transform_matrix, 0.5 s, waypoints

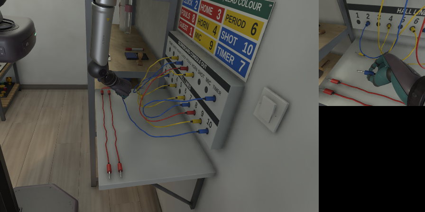R 481 156 83, -2 55 -84, 100 -7 -6, 2, tips 15 35 124, 17 58 125, 7 45 62, -11 43 55, -22 42 50. Base. Camera 350 -807 607, 28 81 -51, 96 -25 13
matrix: 0.091 0.996 -0.016 0.481 0.834 -0.067 0.548 0.156 0.545 -0.063 -0.836 0.083; gripper: 0.002; thumb: 0.015 0.035 0.124; index: 0.017 0.058 0.125; middle: 0.007 0.045 0.062; ring: -0.011 0.043 0.055; little: -0.022 0.042 0.050
base: 0.000 0.000 0.000

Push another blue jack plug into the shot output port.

matrix: 0.471 0.879 0.079 0.466 0.709 -0.430 0.558 0.067 0.524 -0.207 -0.826 0.157; gripper: 0.000; thumb: 0.019 0.067 0.109; index: 0.022 0.026 0.109; middle: 0.007 0.045 0.063; little: -0.022 0.042 0.051
